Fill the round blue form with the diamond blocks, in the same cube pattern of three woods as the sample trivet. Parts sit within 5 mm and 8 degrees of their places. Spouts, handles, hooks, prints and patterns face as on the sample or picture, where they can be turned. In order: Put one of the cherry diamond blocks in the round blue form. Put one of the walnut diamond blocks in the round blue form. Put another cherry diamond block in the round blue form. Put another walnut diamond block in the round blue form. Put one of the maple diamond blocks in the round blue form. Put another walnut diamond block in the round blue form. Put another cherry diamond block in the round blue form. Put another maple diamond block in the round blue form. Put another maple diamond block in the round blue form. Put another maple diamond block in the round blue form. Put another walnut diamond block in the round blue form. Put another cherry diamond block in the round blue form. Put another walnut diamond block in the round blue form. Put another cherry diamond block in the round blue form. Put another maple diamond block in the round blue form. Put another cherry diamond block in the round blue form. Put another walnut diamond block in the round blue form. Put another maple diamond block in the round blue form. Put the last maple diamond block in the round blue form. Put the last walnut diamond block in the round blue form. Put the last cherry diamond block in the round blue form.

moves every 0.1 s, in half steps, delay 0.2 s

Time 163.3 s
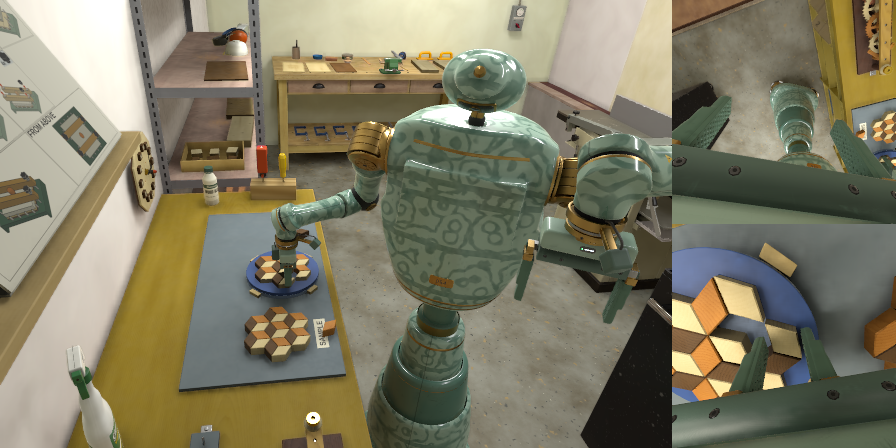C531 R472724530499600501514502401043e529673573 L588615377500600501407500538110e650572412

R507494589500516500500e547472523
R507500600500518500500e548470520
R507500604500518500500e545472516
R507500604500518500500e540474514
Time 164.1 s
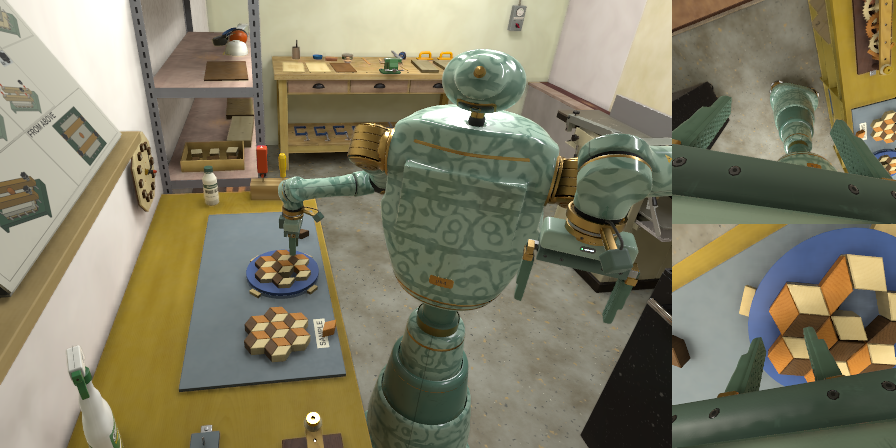C531 R474720566500600501492501400043e544662581 L588615377500600501407500538110e650572412

R508502603502518501500e504494502
R507508600502516501500e496490509
R507512594502516501500e490494509
R506512571502512501500e489498506
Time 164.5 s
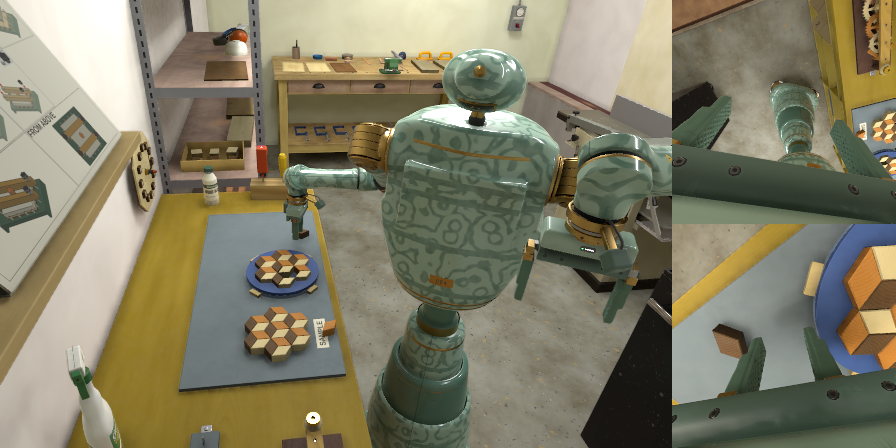C531 R476720589500600501479501402043e547660581 L588615377500600501407500538110e650572412

R502512548502508501500e490500504
R501508524e493502501
hold
hold
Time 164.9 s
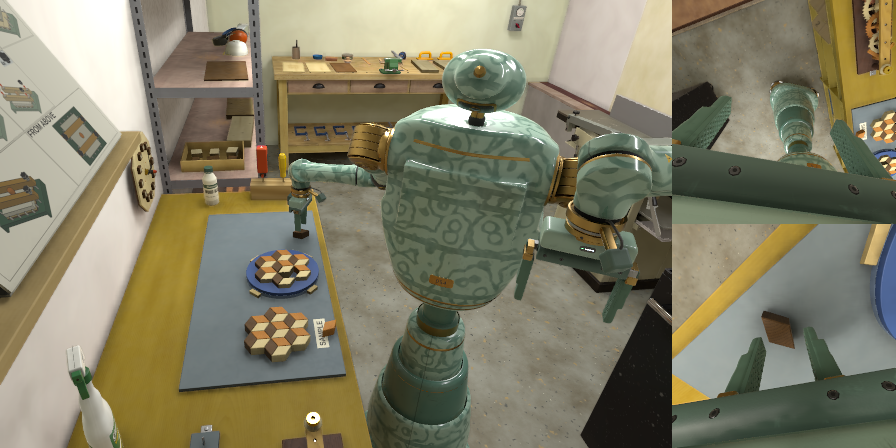C531 R477723605500600501470501405043e545660583 L588615377500600501407500538110e650572412

hold
hold
R498512499501502498500
R498522499
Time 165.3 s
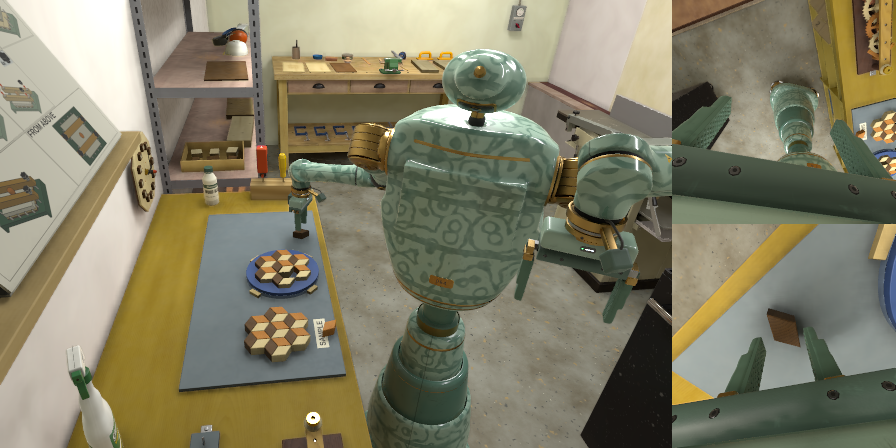C531 R477723606500600502470502405043e545660583 L588615377500600501407500538110e650572412

R498522499
R500518500
R500512500
R500506500499500502480
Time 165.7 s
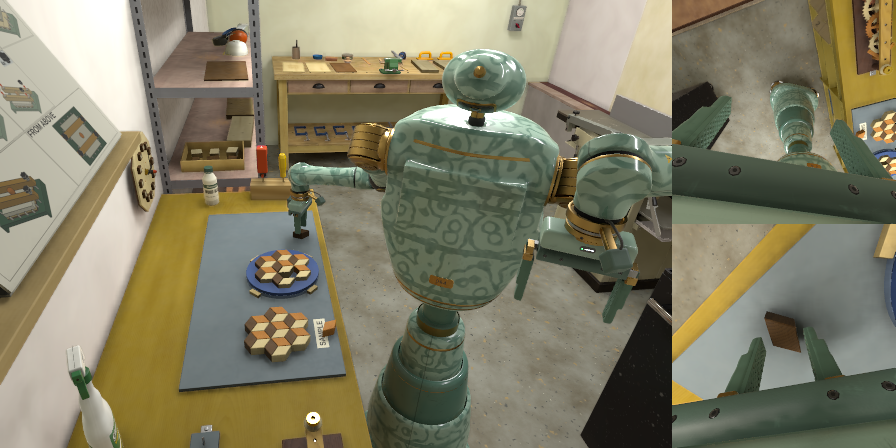C531 R477727606501600502469502405043e544661582 L588615377500600501407500538110e650572412

hold
R503500499500500500500
hold
hold
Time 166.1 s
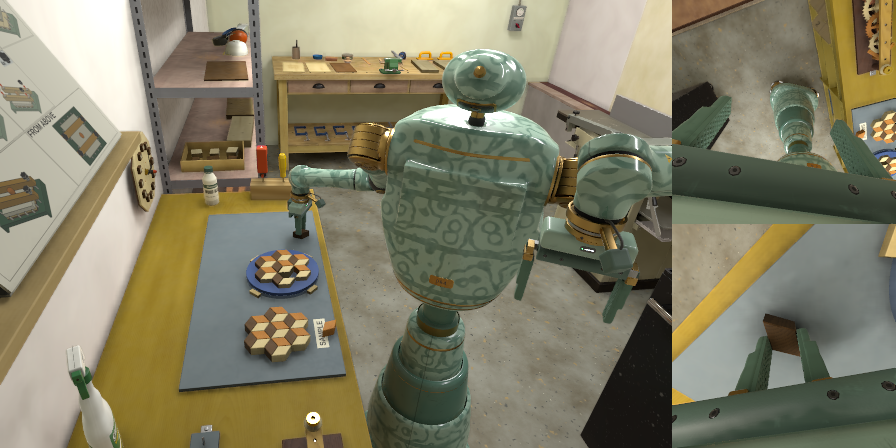C531 R477729606500600502469502405029e544662581 L588615377500600501407500538110e650572412

R500500500500500500492
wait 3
R500472500
R502446496500502500500e509478515
R500440483498512499500e511484509
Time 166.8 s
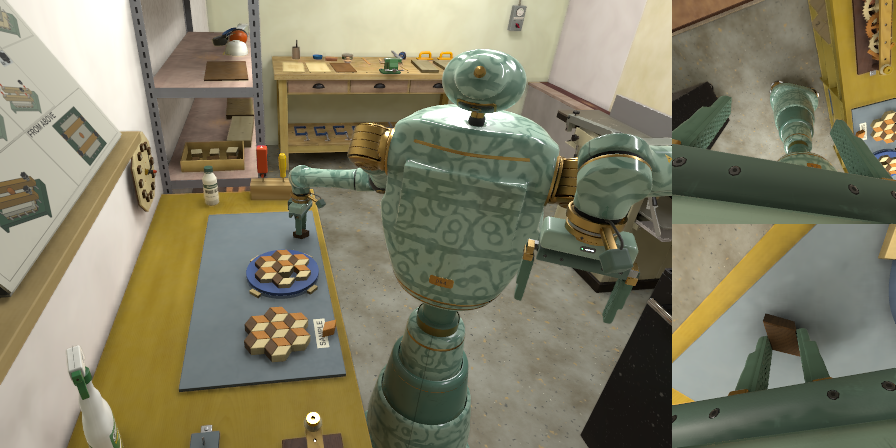C531 R477728606501600502469502405029e544662581 L588615377500600501407500538110e650572412

R500450468498524499500e509502495
R500466448498540499500e511510489
R498478430498552499500e510506491
R500490420498556499500e509504493
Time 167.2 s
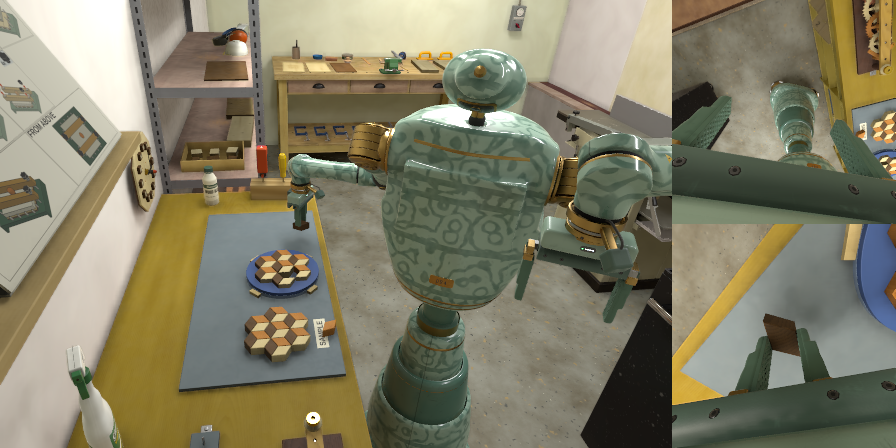C531 R477716601500600502457502410029e547659582 L588615377500600501407500538110e650572412

R499496418498560499500e506508491
R498500415498562499500e500514489
R498500415498562499500e496514488
R499500418498562499500e494514489
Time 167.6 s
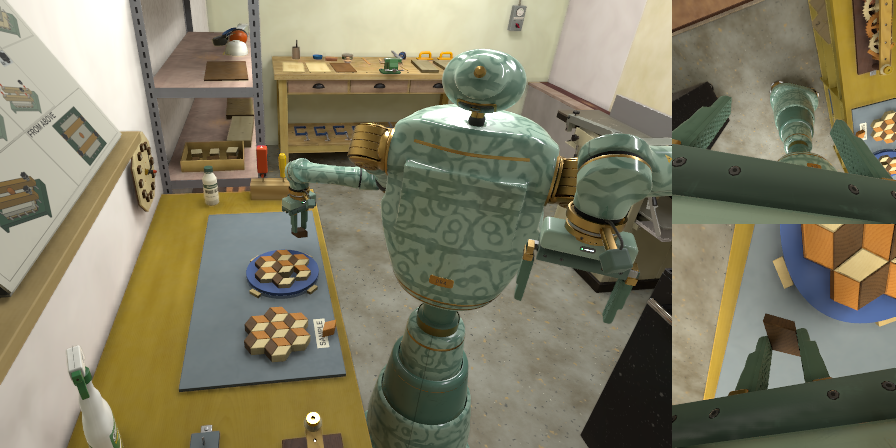C531 R477714583500600501423501437029e549661580 L588615377500600501407500538110e650572412

R499500418498562499500e489516489
R500500416501562498500e483518489
R500500416501562498500e479520487
R499500418498562499500e476522484
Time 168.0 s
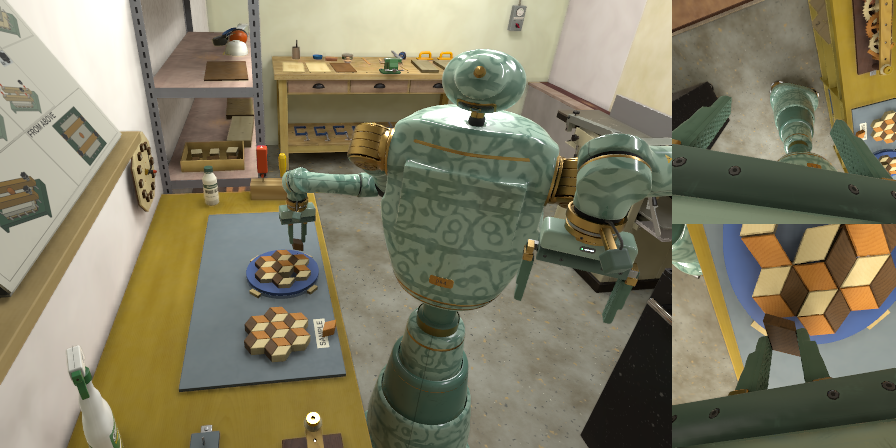C531 R477715565500600501402500478029e548665577 L588615377500600501407500538110e650572412

R499502424498560499500e474522485
R498506435500550500500e473514493
R499510450500538500500e480512492
R499512470500524500500e490514487
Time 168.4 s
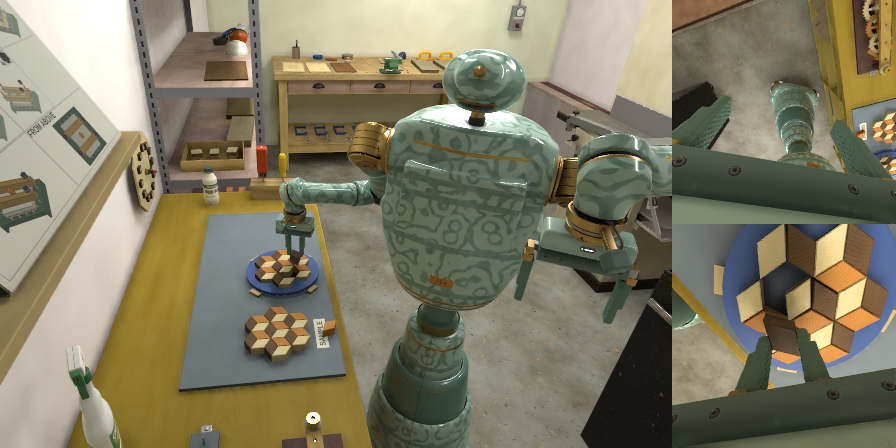C531 R476715548500600502402499522029e543669574 L588616377500600501407500538110e650572412

R500514485500512500500e497512486
R500510494e502508490
hold
hold
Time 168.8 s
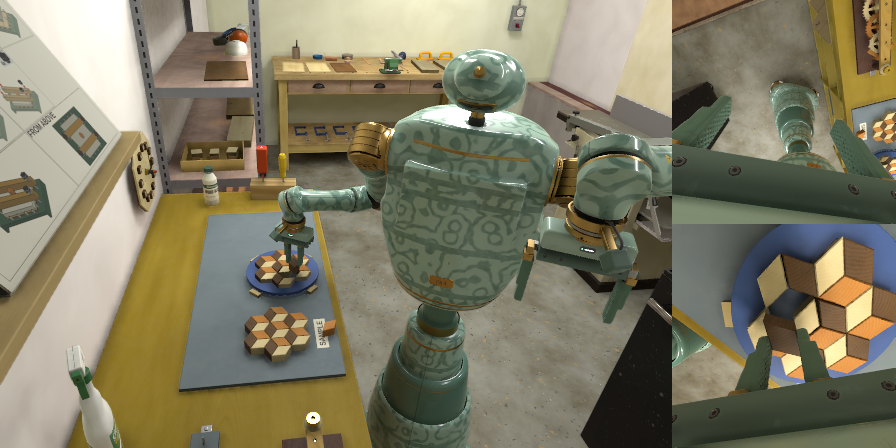C531 R476718542500600502407499537029e540672572 L588615377500600501407500538110e650572412

hold
R502502501
R501504503
R499508502
R500510500
